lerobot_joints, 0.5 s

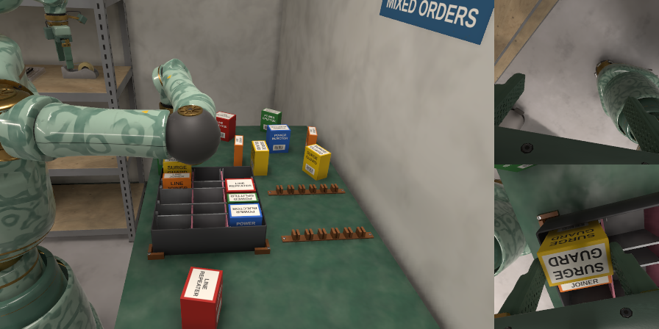R joints 105 47 -89 122 -124 111 -21, 436 -179 113, 0 0 -100, 87 -50 0, 69. L joints 32 134 -23 120 153 -85 32, 339 461 232, 0 0 -100, 0 -100 0, 110. Torso joints 228. Base. Camera 88 -908 558, 54 68 -49, 80 -60 5
{"right_j1.pos": 105.0, "right_j2.pos": 47.1, "right_j3.pos": -89.2, "right_j4.pos": 122.3, "right_j5.pos": -123.9, "right_j6.pos": 111.0, "right_j7.pos": -20.7, "right_grip.pos": 63, "left_j1.pos": 31.7, "left_j2.pos": 134.3, "left_j3.pos": -23.4, "left_j4.pos": 120.3, "left_j5.pos": 152.5, "left_j6.pos": -85.2, "left_j7.pos": 32.1, "left_grip.pos": 100, "t1.pos": 228.4, "forward.pos": 0.0, "left.pos": 0.0, "turn_left.pos": 0.0}

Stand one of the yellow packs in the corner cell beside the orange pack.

{"right_j1.pos": 101.6, "right_j2.pos": 47.2, "right_j3.pos": -90.6, "right_j4.pos": 122.5, "right_j5.pos": -126.4, "right_j6.pos": 108.0, "right_j7.pos": -19.1, "right_grip.pos": 58, "left_j1.pos": 31.7, "left_j2.pos": 134.3, "left_j3.pos": -23.4, "left_j4.pos": 120.3, "left_j5.pos": 152.5, "left_j6.pos": -85.2, "left_j7.pos": 32.1, "left_grip.pos": 100, "t1.pos": 228.4, "forward.pos": 0.0, "left.pos": -0.1, "turn_left.pos": 0.0}
